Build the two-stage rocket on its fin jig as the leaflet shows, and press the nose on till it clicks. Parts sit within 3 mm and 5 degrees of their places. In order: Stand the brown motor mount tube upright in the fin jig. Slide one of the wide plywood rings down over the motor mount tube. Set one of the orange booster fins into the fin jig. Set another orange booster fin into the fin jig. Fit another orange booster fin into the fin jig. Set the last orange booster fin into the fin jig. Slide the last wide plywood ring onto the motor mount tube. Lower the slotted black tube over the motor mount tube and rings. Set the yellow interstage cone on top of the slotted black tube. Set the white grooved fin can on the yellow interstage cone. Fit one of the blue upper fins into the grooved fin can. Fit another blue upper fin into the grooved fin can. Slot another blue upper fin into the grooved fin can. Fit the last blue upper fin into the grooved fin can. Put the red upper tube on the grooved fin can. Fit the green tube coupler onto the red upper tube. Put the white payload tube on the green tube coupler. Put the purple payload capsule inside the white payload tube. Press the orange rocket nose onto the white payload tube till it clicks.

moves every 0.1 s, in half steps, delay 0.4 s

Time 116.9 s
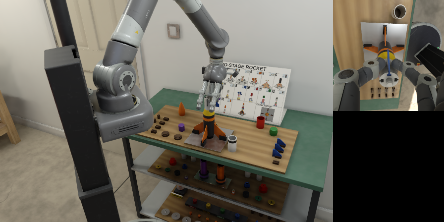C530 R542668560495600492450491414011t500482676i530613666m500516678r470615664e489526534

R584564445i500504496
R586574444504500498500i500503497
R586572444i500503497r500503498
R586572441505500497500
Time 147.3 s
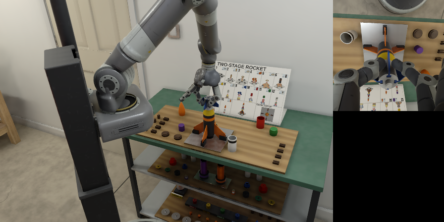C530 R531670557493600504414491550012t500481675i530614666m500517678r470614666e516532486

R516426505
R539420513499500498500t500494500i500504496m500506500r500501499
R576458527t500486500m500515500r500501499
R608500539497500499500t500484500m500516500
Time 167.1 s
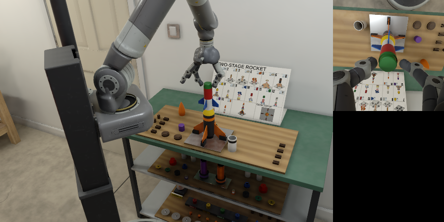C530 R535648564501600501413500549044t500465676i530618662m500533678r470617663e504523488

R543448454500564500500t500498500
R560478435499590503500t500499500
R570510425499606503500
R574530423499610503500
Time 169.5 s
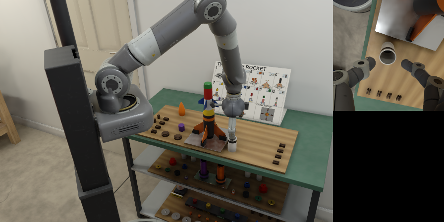C530 R559699537500600500525500597051t500462676i530624657m500536678r470624657e528547494

R501534502
R500522500t500504500m500496500
R499510498t500505500m500495500
Rm500495500
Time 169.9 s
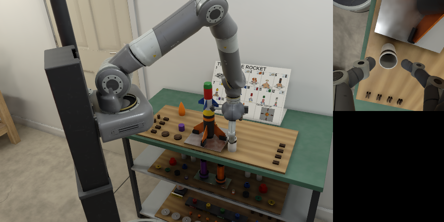C530 R559706537500600500525500597051t500462676i530624657m500536678r470624657e530552497

Rt500505500m500495500
R500500500t500505500m500495500
Rt500505500m500495500
Rt500500501m500499500
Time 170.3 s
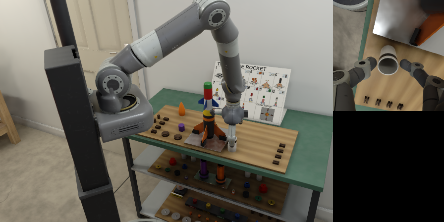C530 R559709537501600500525500597043t500465676i530624657m500532678r470624657e531554498

Rt500503499i500499501m500494498r500499501
Rt500507498i500494505m500488497r500495505
Rt500510497i500493506m500485495r500493506
R500498500i500492506r500492506
R500484500t500510497i500492506m500485496r500492506
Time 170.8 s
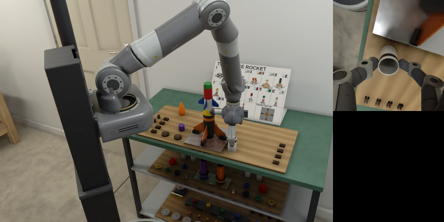C530 R559709537501600500525500597038t500468676i530624657m500529678r470624657e531554498

R500464500i500492506m500486496r500492506
R500434500i500492505r500492505
R500406500i500492505r500492505e463442458
R499388498i500492505r500492505e454434454
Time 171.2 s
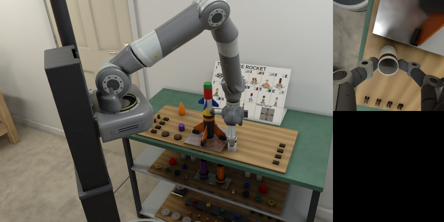C530 R559709537501600500525500597034t500469676i530616664m500527677r470616664e531553498

R501382497i500492505r500492505
R500380500i500492504r500492505
R499380503
R497378504499496503500i500495502
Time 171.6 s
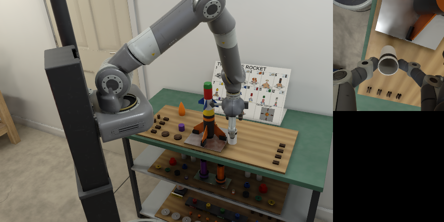C530 R559693537501600500525500597034t500470675i530607670m500527678r470607670e523540491

R494380506499492503500
R485384518501476502500
R472390532501456502500
R457402546498434501500e450470496
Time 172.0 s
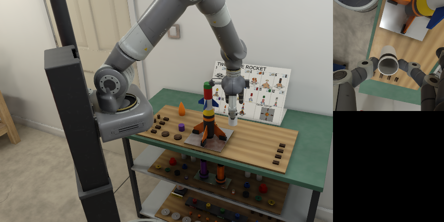C530 R559666537501600500525500597034t500470675i530598675m500527678r470599675e508526485

R445416562498416501500
R437430571499404503500
R434442575501396502500
R437460571501400502500
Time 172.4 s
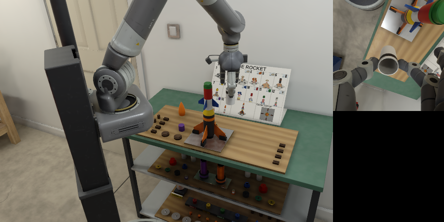C530 R554641542501600501500499600034t500470675i530596676m500527678r470598676e494516483

R444480560499414503500
R466506537499448503500
R489524513
R498520501
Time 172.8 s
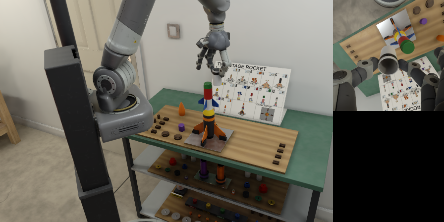C530 R541627557501600501433500574034t500470675i530596676m500527678r470598675e489514484

hold
R500500500
hold
R502502499
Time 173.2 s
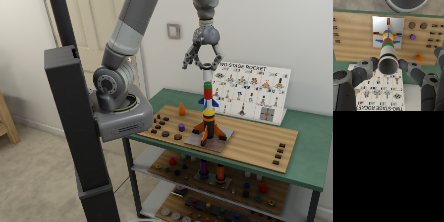C530 R534629564499600500413499549034t500470675i530596676m500527678r470598676e493516486

R502510499502500499500
R501518502e514508497
R500520500
R502518499
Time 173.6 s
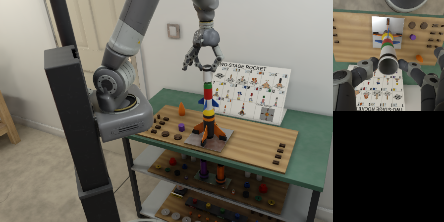C530 R534629564499600500413499549034t500470675i530596676m500527678r470598676e493516486

R502518499
R500518500
hold
R500502500
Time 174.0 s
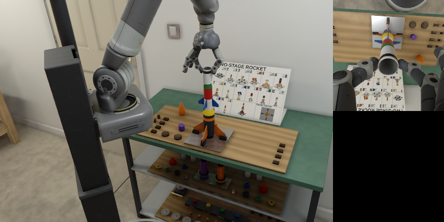C530 R535633564500600501413499549034t500470675i530596676m500527678r470598676e496517485

hold
hold
Rt500507498i500499501m500489497
Rt500502499i500499500m500496499
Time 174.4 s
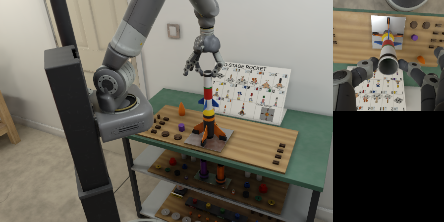C530 R535636564500600501413499549034t500470675i530596676m500527678r470598676e497518486

R500500500t500499500i500500499m500501500
Rt500498500i500501500m500502500
Rt500497500i500501500m500503500
Rt500496500m500504500
Rt500495500i500513493m500505500r500513492
Rt500497500i500517490r500519487
Ri500520488m500502500r500519487
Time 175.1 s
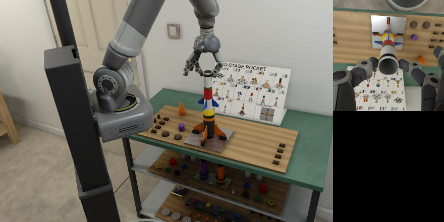C530 R535636564500600501413499549039t500467676i530596676m500530678r470598676e497518486

Ri500516489r500515489
R500496500i500511491r500509493
R500482500i500506494r500505495
R496464502i500504496r500503497
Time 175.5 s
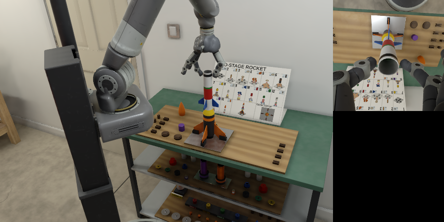C530 R535636564500600501413499549047t500464676i530612667m500534678r470614665e497518486

R479444512i500503497
R459438525i500505495m500499500
R431476545t500503500i500504496m500494499r500499501
R409526559t500500501i500506495m500499500r500501500
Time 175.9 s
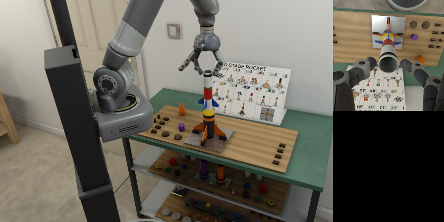C530 R535632564500600501413499549048t500464676i530619662m500534678r470623658e495517485

R405554564t500504500i500505496m500495499r500499502
R409566559t500501500i500505496m500502500r500501500
R421582548500500500500t500500499i500503497
R437598539t500499500e549538564
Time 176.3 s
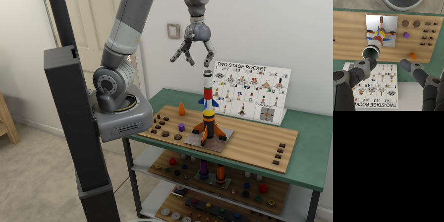C530 R521627573500600501413500549043t500465676i530619662m500531678r470624657e489513490

R460614527i500502498e558548564
R480624513i500503497e556552565
R490628503e551558563
R497628499e546562564
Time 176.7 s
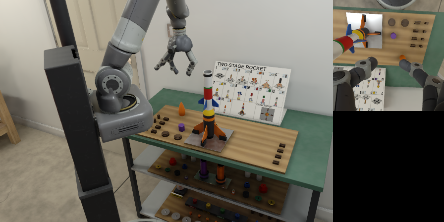C530 R503644584500600500413501550044t500465675i530622659m500533677r470624657e497519504

R502628499e541566566
R502626499i500504496e535570568
R502624499e528574567
R502614499e521570564
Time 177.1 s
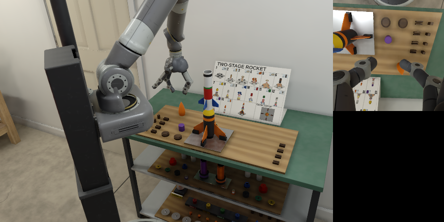C530 R501672586500600500413500550045t500465676i530622659m500533678r470625657e508532518

R501584497
R501552497
R501524497
R502508499
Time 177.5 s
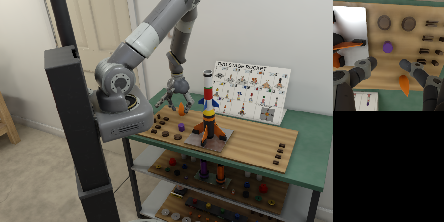C530 R501699587500600500413500550045t500465676i530622659m500533678r470625657e515548533

R502502499
hold
hold
R500510500
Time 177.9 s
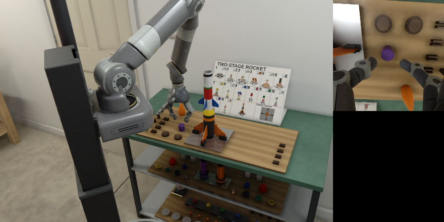C530 R501706586500600500413500550045t500465676i530622659m500533678r470625657e516552537

R502522499
R502534499
R502540499
R500534500500498500500
R500522500t500504500i500503498m500497501
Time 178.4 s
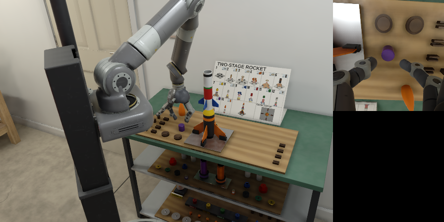C530 R501707586500600501413500549045t500465676i530622659m500533678r470625657e516553538

R500510500t500505500m500496501
R500502500t500505500m500496500
Rt500505500m500495500
Rt500505500m500494500
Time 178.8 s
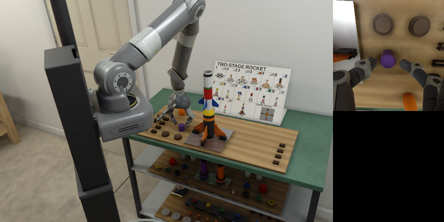C530 R501715586500600500413500549045t500465676i530622659m500533678r470625657e517559542

Rt500505500
Rt500505500m500495500
Rt500501500m500496499
Rt500504499i500496504m500491497r500495504
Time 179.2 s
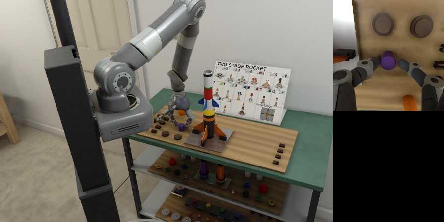C530 R501716586500600500413500549036t500470676i530624657m500529678r470625657e517559542

Rt500508497i500493506m500485495r500493506
R500498500t500509497i500493506m500485495r500493506
R500484500t500511497i500492506m500485495r500492506
R500464500t500510497i500492506r500492506
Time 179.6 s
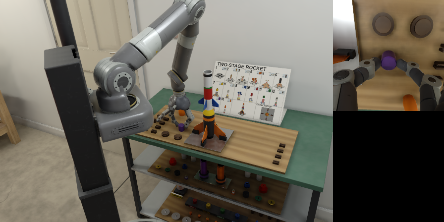C530 R501716586500600500413500549029t500473676i530624657m500525678r470624658e517559542

R500432500i500492506r500492506
R501406497i500492505r500492505
R499388498i500492505r500492505e488430436
R499382498i500492505r500492505e482430430
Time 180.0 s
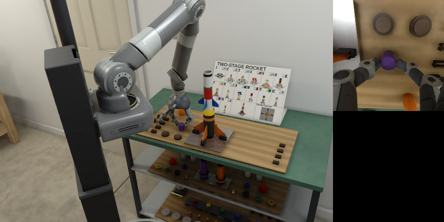C530 R501712586500600501413500549027t500474676i530615665m500524678r470614665e516556541

R500380500i500492504r500492505e476432431
R500378500e470434432
R500378500e464438435
R501380497i500495502r500499500e459444438
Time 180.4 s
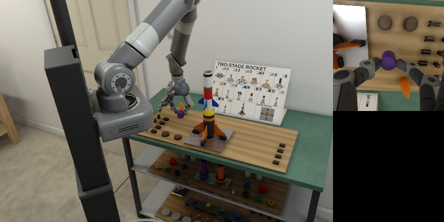C530 R501689586501600501413500549027t500474676i530605672m500524678r470605672e512540527

R506380494e456448437
R515382490
R532388480r500498501
R548396471
